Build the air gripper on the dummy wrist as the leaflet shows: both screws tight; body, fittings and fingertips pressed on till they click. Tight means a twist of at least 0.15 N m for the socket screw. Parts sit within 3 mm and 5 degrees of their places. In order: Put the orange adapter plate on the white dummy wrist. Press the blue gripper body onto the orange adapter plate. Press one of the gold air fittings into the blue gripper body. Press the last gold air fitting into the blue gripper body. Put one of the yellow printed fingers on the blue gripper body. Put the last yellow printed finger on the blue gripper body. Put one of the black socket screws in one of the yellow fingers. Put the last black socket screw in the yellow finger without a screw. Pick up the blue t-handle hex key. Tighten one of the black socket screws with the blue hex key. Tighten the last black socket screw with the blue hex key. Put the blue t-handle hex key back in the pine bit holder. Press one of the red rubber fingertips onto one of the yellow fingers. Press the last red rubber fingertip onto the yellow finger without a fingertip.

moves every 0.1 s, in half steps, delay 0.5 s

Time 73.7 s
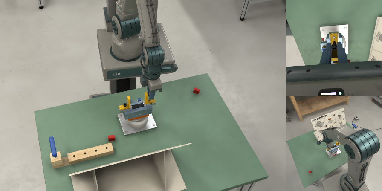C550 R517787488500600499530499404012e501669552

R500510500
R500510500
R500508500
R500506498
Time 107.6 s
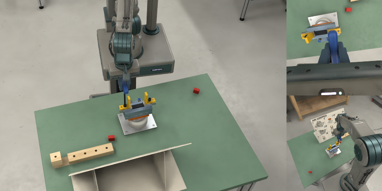C550 R490764480500600500402500479017e494667559

R500500500498388500500
R500500500498382500500
R500500500500382500500
R500500500500382500500
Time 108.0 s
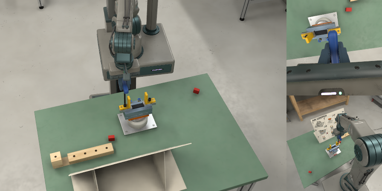C550 R490763480500600500403500474017e494667560

R500500500500382500500
R500500500499382498500
R500500500499382498500
R500500500498382500500
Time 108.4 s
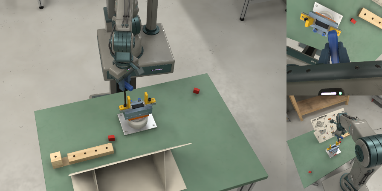C550 R490763480500600500448500415017e494667560

R500498500498380500500
R500498500500380500500
R500500500500382500500
R500500500500382500500
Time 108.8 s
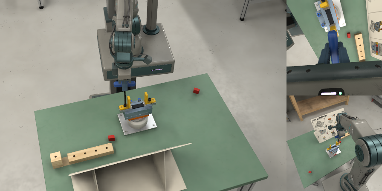C550 R490763480501600500536500407017e493667560

R500500502498382500500
R500500500498380500500
R500500500498382500500
R500498500500382500500
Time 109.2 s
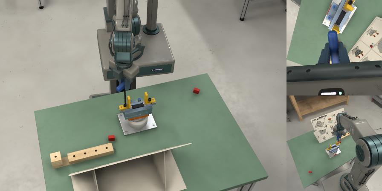C550 R490763480500600500593500463017e493667560

R498498500500382500500
R500500500500380498500
R500500500499380498500
R500500500498382500500
